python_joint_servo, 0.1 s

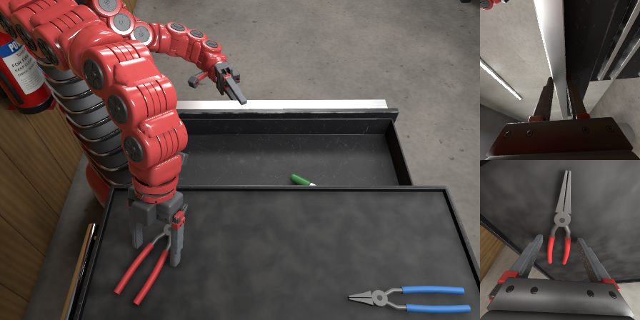R joints 22 30 -14 0 -20 -28 77, 748 -284 122, 12 -32 -94, 94 34 0, 70. L joints 58 -11 -22 27 52 -30 -22, 548 123 64, 95 -32 0, 0 0 -100, 24. Torso joints 758. Camera 1066 -356 745, -46 41 -79, 69 72 -3
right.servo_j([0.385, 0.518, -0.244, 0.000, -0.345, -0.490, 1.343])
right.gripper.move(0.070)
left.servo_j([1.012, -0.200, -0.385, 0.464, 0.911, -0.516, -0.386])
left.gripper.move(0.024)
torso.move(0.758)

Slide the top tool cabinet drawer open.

right.servo_j([0.377, 0.517, -0.238, 0.000, -0.345, -0.489, 1.340])
right.gripper.move(0.030)
left.servo_j([1.002, -0.200, -0.390, 0.467, 0.904, -0.514, -0.381])
left.gripper.move(0.000)
